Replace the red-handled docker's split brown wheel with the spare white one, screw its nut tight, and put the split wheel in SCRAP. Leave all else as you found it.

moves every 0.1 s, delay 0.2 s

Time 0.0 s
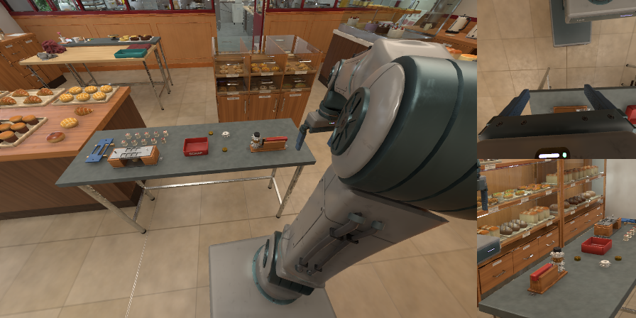C548 R565598354500600501401500484110e532521274

hold
B505500500
B518500500
B535500500
B546500500
B547500500
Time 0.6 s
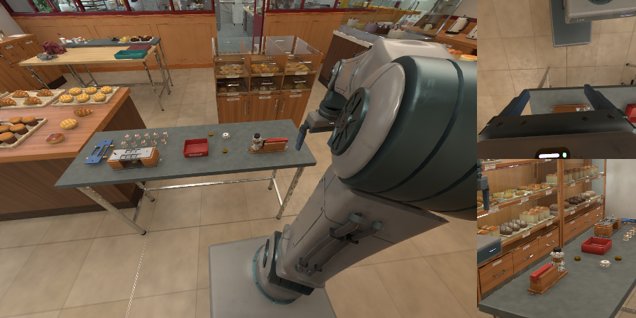C548 R565598354500600501401500484110e532521275

B539500500
B523500500
hold
hold
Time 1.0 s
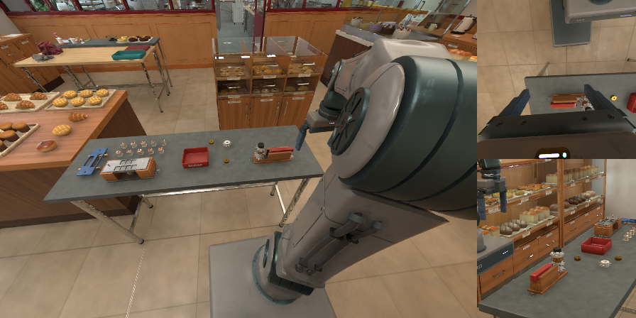C548 R565598354500600501401500484110e533521273

hold
hold
hold
hold
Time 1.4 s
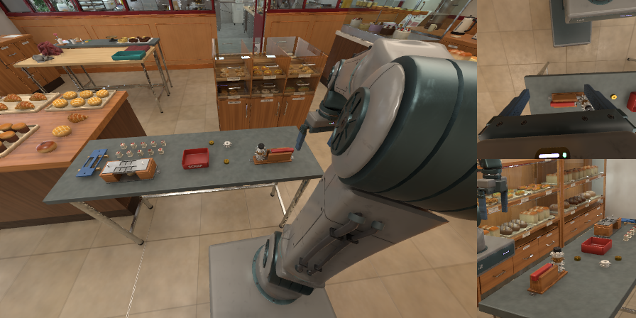C548 R565598354500600501401500484110e532521274

R495502505500506500460
R488504512500513500460
R476507524499524500460
R467510534499535500466
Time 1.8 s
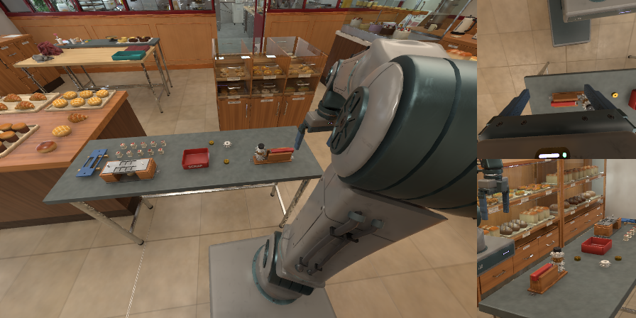C548 R563599356500600501400500492080e533521275

R459513542500543500500
R456515544500547499500
R455515545500549499500
R455514545501548500500
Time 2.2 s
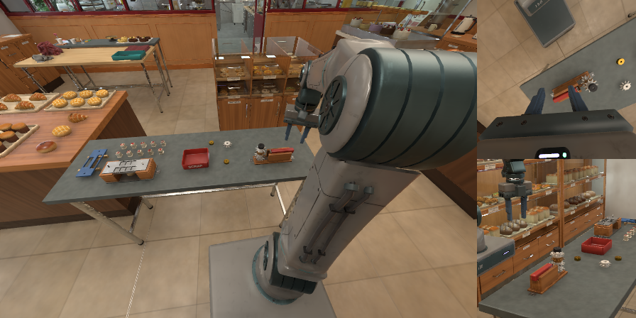C548 R547604372500600500412500548046e533522289

R459513541501544500500
R464512536501539500500
R475514526501528500500
R485515516501518500500
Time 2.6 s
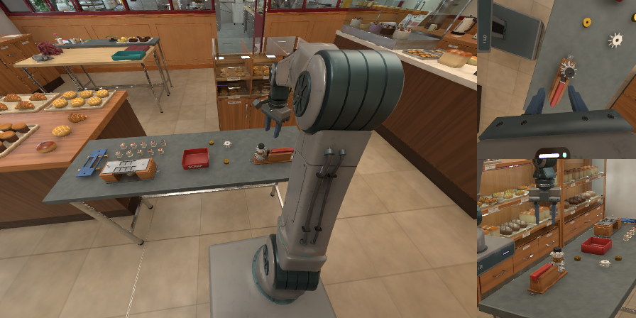C548 R528610391500600500462500593046e530527305

R494511506
R498506502500503500500
R500502500
hold
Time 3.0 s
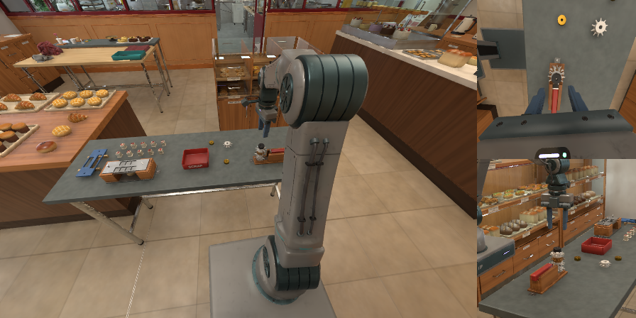C548 R525614393500600500473500596046e528529310

hold
R500504500500511500500
R500507500500525500500
R500512500500539500500
R501514499500549500500
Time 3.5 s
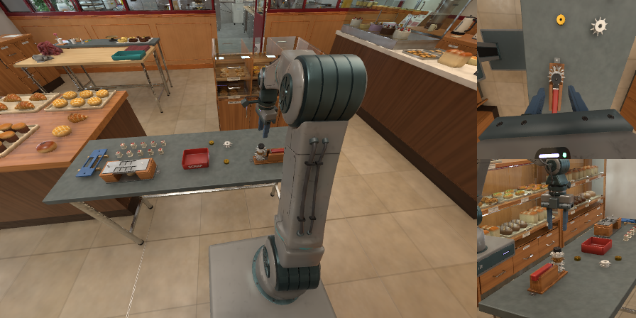C548 R525616394500600500490500599046e528529310

R501515500500554500500
R501515500500555500500
R501516500501555499500
R501516499500554499500
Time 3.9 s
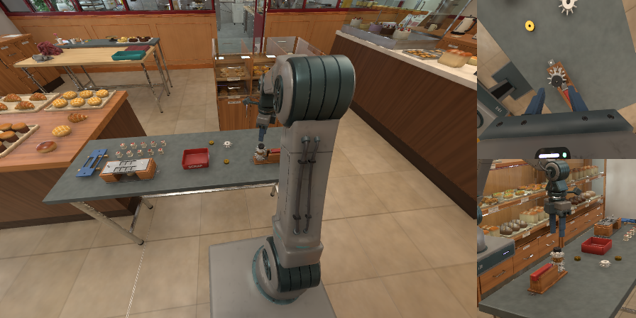C548 R525621394499600500551501586046e525530312

R500515500500548500500
R500516500500540500500
R500517500500525499500
R500517500500510499500
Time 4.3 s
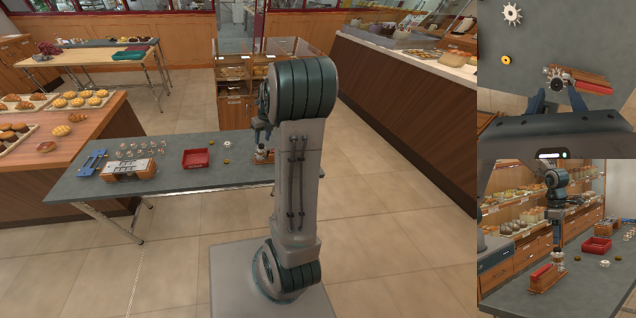C548 R526628393499600500595501530046e521532314

R500512500500502500500
R500505500
hold
R500500500
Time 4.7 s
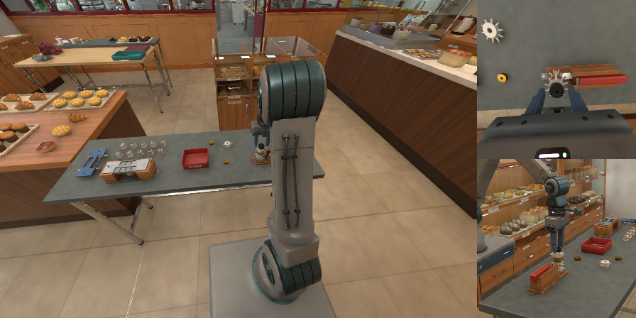C548 R526634393500600500599500514046e520533316

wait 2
R500501500
R500502500
R500503500
R500502500500500500460
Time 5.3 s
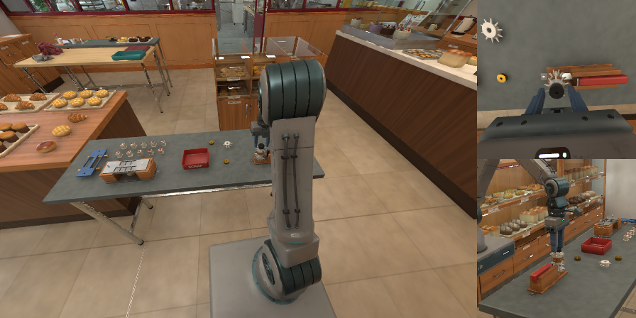C548 R526634393500600500599500515046e520533316

R500500500500500500460
R501500500500500500466
hold
R500500500500498500500
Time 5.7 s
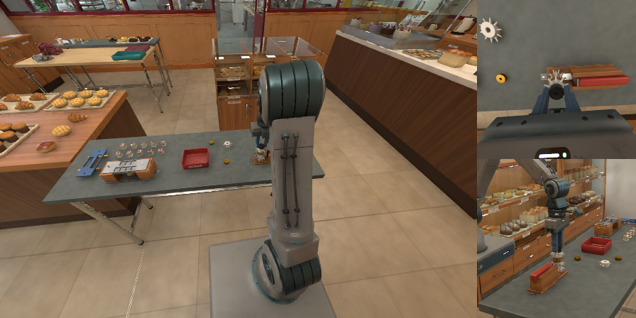C548 R526635394500600500599500515029e520533317

R500500500500487500500
R500500500500473500500
R500500501500456500500
R500500501500445500500
R500500501500440501500
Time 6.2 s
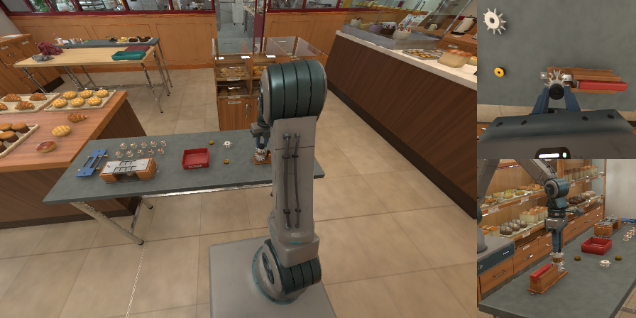C548 R526635393500600500592500539029e522533317

R501500500501440501500e516498499
R501500500501440501500
R500500500500440501500
R500500500500440500500
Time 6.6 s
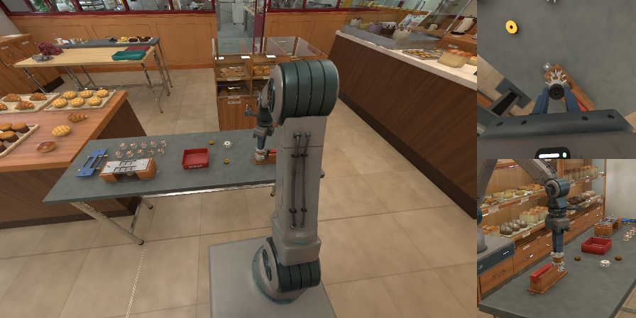C548 R526635394500600501520499598029e527533317

R500500500500440501500
R500500500500440501500
R500500501500440500500
R500500501500440500500
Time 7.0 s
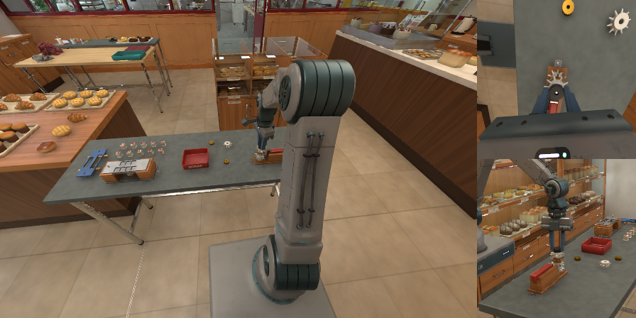C548 R526635393500600500447500585029e532533317

R500500501500440501500
R500500500500440501500
R500500500500440500500e515502501
R500500501500440501500
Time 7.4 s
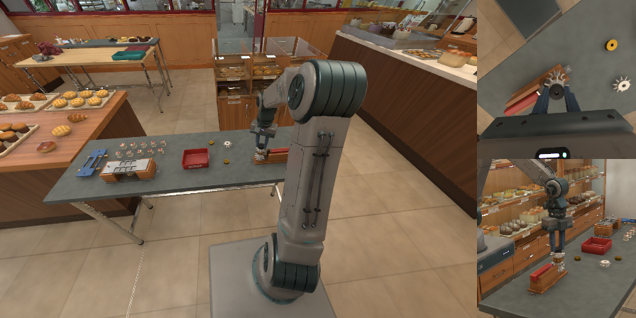C548 R526635393500600500400500504029e536533317

R500500501500440501500
R500501500500440500500
R500501500500440501500
R500501500500440501500
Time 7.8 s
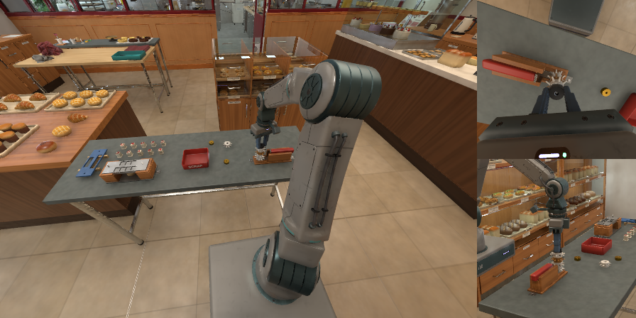C548 R526635394500600500424500435029e542534318

R500501500500440500500
R500501500500440500500
R499501500500440500500e519506503
R499501500500440500500
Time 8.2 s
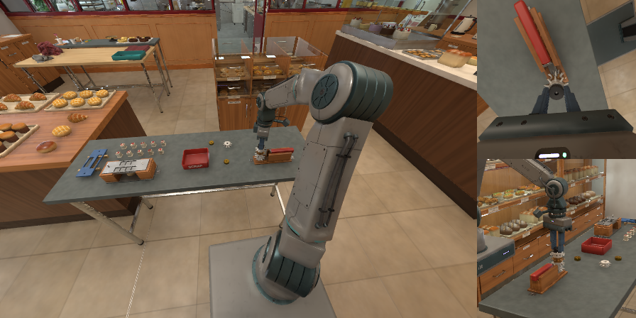C548 R526635394500600500501500400029e548536318

R500501500500440500500
R500501500500440500500
R500501500500440500500
R500501500500441500500
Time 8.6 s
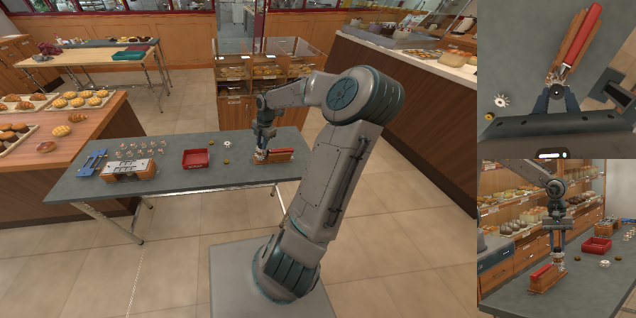C548 R526635394500600501583500444029e556538320

R500501500500444500500
R500501500500456500500
R500501500500470500500
R500501500500485499500
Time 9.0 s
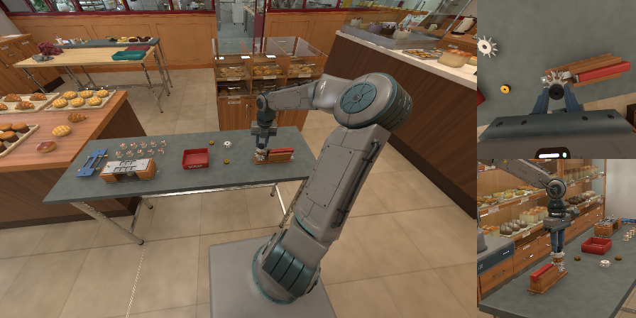C548 R526635394500600501599500512029e564542321

hold
hold
R501501500500500500514
hold
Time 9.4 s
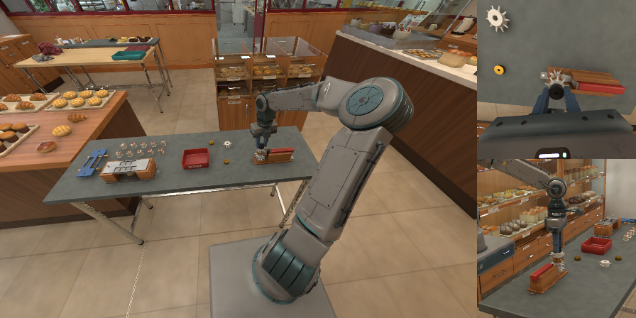C548 R526635394500600501595500531029e565543322

hold
hold
R500499500500503499500
R500499500500514500500
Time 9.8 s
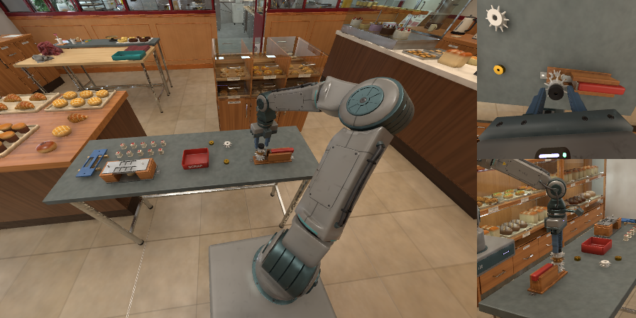C548 R526635394500600501595500531043e565543321

R499500500500529500500
R500500499500544500500
R500500500500555500500
R500500500500560500500e482492497
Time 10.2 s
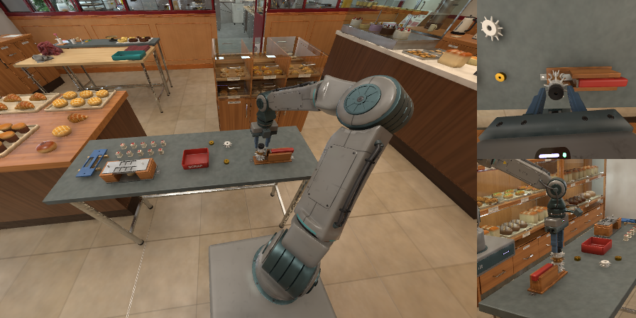C548 R526635393500600500600500494043e561541320

R500500500500562500500
R500500500500562500500
R500499500500561499500
R500499500500561499500
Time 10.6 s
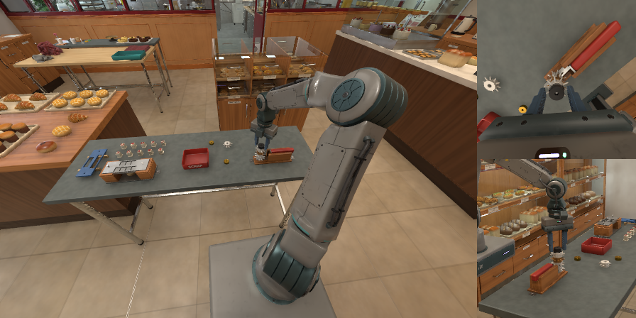C548 R526635393500600500567501426043e553537319

R500500500500562500500
R500500499500562500500
R500500500500561500500
R500500500500561500500
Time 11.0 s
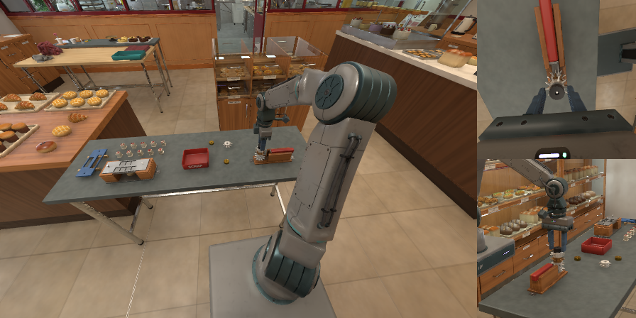C548 R526635394500600500485500401043e545535318

R500500500500561500500
R500500500500561499500
R500499500500562499500e490499500
R500500500500562500500
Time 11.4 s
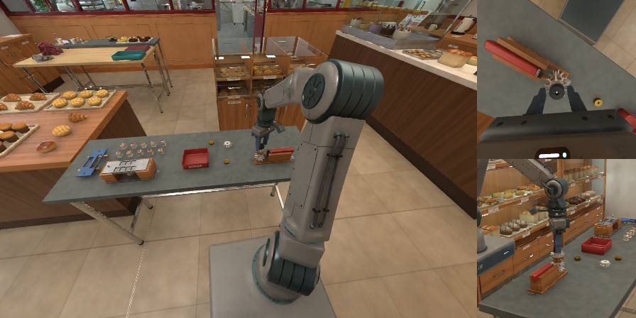C548 R526635394500600501409500459043e539533317

R501500500500562500500
R499500500500561500500
R499500500500561500500
R500500500500561500500
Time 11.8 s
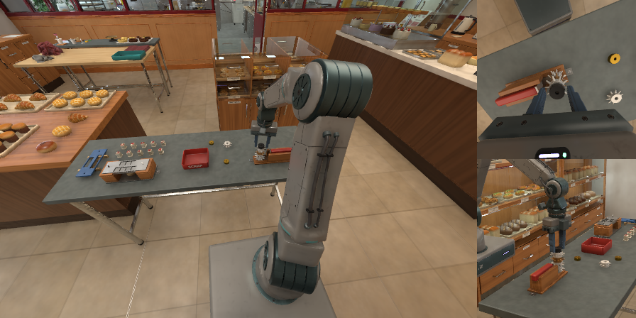C548 R526634394500600500406500535043e534533317

R501499500500562499500
R500499500500562499500
R500500500500561500500
R500500500500561500500
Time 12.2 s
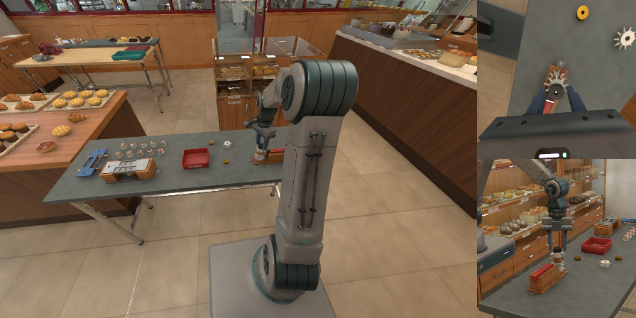C548 R526634394500600500468500595043e529533317

R500500500500561499500
R500500500500562499500
R500500500500561499500e491500499
R500500500500556500500
